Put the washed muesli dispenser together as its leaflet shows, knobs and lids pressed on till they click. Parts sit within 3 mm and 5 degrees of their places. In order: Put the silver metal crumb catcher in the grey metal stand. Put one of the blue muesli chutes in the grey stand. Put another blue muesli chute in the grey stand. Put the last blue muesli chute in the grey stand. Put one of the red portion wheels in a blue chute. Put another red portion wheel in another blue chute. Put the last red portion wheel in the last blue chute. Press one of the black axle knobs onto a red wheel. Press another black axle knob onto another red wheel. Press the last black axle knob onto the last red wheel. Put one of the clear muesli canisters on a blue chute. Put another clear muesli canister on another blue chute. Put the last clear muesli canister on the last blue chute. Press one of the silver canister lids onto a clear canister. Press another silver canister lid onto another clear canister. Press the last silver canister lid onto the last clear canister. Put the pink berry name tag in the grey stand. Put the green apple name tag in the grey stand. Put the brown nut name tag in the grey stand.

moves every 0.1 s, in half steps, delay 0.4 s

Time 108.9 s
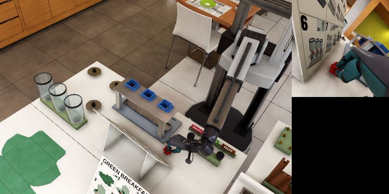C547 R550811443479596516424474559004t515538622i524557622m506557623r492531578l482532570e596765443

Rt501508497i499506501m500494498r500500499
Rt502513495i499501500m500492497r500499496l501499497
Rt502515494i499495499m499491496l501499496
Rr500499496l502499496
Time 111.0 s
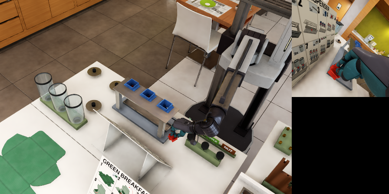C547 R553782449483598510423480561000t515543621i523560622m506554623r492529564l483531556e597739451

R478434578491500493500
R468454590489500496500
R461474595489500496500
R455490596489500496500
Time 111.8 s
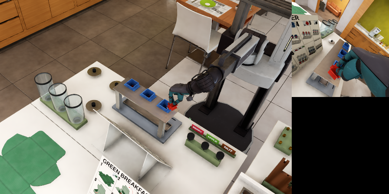C547 R547753479491600495422496563000t515543621i523560622m506555623r492529564l483531556e592709483

hold
hold
hold
R498502500500494502500
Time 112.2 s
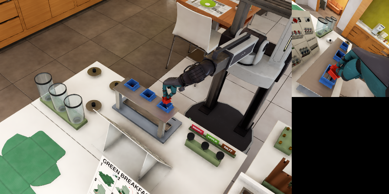C547 R542756490493599491422500563000t515543621i523560622m506555623r492529564l483531556e587710497

R498502500498490502500
R500502500498488502500
R500502500499486504500
R500502500499486504500
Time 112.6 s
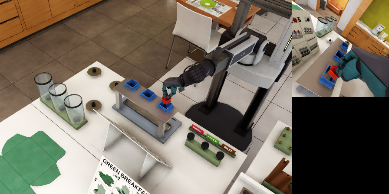C547 R542756490492599491422500563000t515543621i523560622m507554623r492529564l483531556e587711497

R498502502497486505500
R498502502497486505500
R500502502499486504500
R500500500498486502500
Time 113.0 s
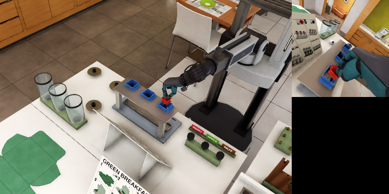C547 R542757490491599489416498555000t515543621i523560622m507554623r492529564l483531556e589711500

R498502500498486502500
R498510500
R500518498t499509496
R497522496
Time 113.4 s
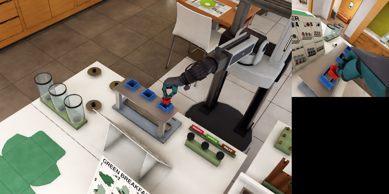C547 R542757490489599487411496546000t515543621i523560622m507554623r492529564l483531556e591713504

R495524497
R498520498
R500514500
R503508504
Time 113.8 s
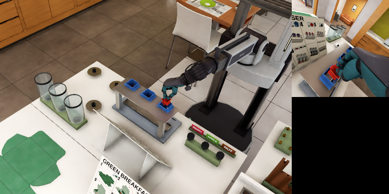C547 R542759490489598486409496542000t515543621i523559622m507554623r492529564l483531556e592714506

R503504506
R500504502504500497500
R496506499507500495500
R493508495511500492500
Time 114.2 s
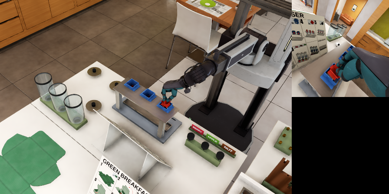C547 R542763490489598486409496542000t515543621i523559622m507554623r492529564l483531556e592718506

R493510493513500490500
hold
R496502499503500495500
R498500500
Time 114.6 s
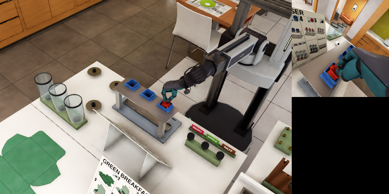C547 R542764490491599489409496542000t515543621i523559622m507554623r492529564l483531556e591718505

hold
hold
hold
hold
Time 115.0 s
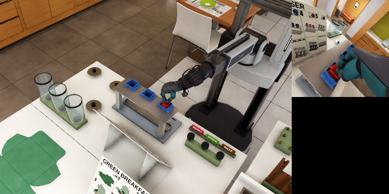C547 R542765490496600494409499542000t515543621i523559622m507554623r492529564l483531556e588718502

hold
R498502498
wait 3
R498516500
R498532500
R498538498
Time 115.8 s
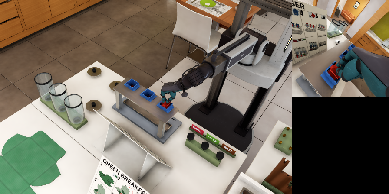C547 R542765490496600494409499542000t515543621i523559622m507554623r492529564l483531556e588718502

R500530498
R500518498
hold
hold
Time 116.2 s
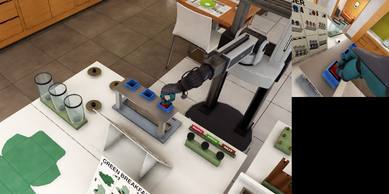C547 R542770490496600494409499542000t515543621i523559622m507554623r492529564l483531556e588721502

hold
Rt499505499i500498500m499495498
R498498500t499500500i500499500m500499500r500500501
Rt500499500i500501500m500501500r500500501
Rr500500499
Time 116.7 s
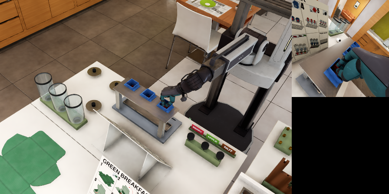C547 R542773489496600494409499542000t515543621i523559622m507554623r492529564l483531556e588724501

R500498498t500500499i500502500m500501499r500500499
R500496498t500499499i500502500m500502499r499500500
R498492500t500495500i500504501m500505500r500500501
R498490500m500504500
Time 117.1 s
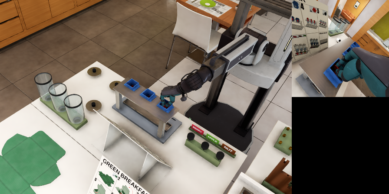C547 R542773489496600494409499542002t515541622i523560622m507555624r492529565l483531556e588724501

R498484500t500495501i500501500m500504500r500501504l500500502
R498476500r499501506l500500505
R498470500i500498500r499502509l499500508
R500470498t500499500r499502508l499501507
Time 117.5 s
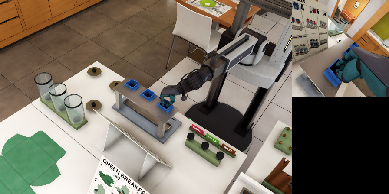C547 R542771489496600494409499542008t515538621i523563623m507559623r492529565l483531557e588723501

R500480498t500499500r500501506l500501509
Rr500501503l500501506
hold
Rr500500501l500500502
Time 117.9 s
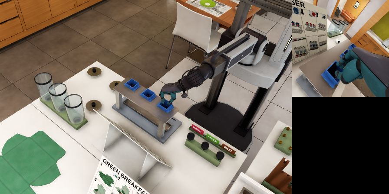C547 R542766489496600494409499542013t515535622i523563623m507562623r492530573l482531563e588719501

R500500498t500498500i500501500m500502500
R512490488502502500500t500494500i500505500m500505500
R528482473502504500500t500491500i501509500m500508500
R551484453502508500500t500489500i501512500m500510500r500500499
R569494438504510499500t500489500i500511500m500511500
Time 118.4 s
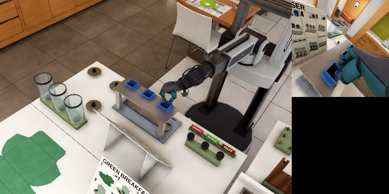C547 R542764489496600494409499542013t515534622i523562623m507562623r491531578l482532570e588717501

R578508431504510497500t500489500i500510500m500511500
R578522431502510498500t500490500i500508500m500509500
R576534431501510496500
R574544433501510496500
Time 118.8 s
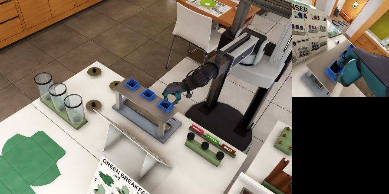C547 R548762484496600495410498544030t515525622i524571623m507570623r491531579l482532570e593715496

R571550436501510496500
R569554436501510496500
R569556436501508496500
R569556438501508496500
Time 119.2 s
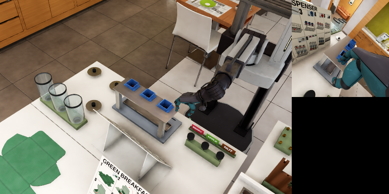C547 R564765470496600497414498551054t514513622i524582623m507582623r491531578l482532570e605718481

R567556439502510498500
R560558446502510498500
R544554459499506496500
R526548476499504496500
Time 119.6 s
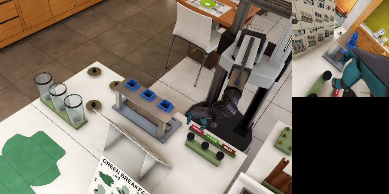C547 R580777457498600499418499557056t515512622i524582623m507583623r491531578l482532570e616727467

R509528491
hold
hold
hold
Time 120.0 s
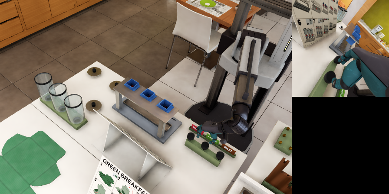C547 R592788445499600500422499562056t515512622i524582623m507583623r491531578l482532570e625737454

R498500500
hold
R498508500t500503500i500499500m500496500
R500522500t500505500i500497500m500495500
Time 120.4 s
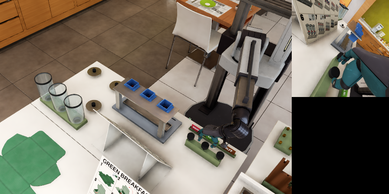C547 R594792444500600500422500563056t515512622i524582623m507583623r491531578l482532570e626740453

R500532500498502500500m500495500
R498534500i500497500m500495500
R498526500500500500500i500497500m500495500
R498512500t500501500i500497500m500495500
Rt500502500i500496500m500495500
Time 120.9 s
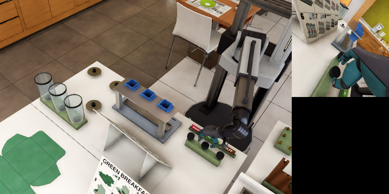C547 R594794444500600500422500563051t515514622i524581623m507580623r491531578l482532570e626741453

Rt500503500i500493500m500495500
Rt500503500i500493500m500495500
Rt500504500i500493500m500498500
Rt500500499i500493500m499500500
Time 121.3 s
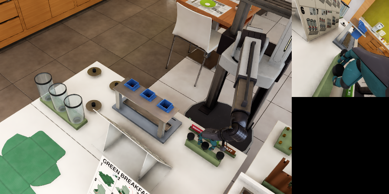C547 R594799444499600500422500563044t515517622i524578623m507574623r491531578l482532570e626746453

Ri500493500
Rt500503499i499497499m500497499
Rt501510499i499496499m500495499r500499498l501500499
Rt501511499r500499496l501499496
